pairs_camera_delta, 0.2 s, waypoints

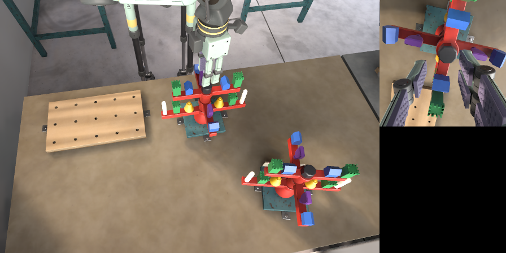R 44 -143 677, -2 46 89, 39 82 -41, 39. Camera 776, 2 -46 -89

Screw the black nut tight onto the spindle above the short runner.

position x=-27 y=-28 z=+12 grip=+40
